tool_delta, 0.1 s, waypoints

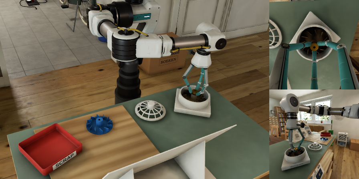R 324 747 1069, 1 100 0, 100 -1 -6, 22, tips 0 -16 198, 15 8 199, -15 9 198. Camera 826, 3 58 82, 100 -6 0

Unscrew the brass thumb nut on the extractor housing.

R500501500500500500487t500501500i497498499m502498499
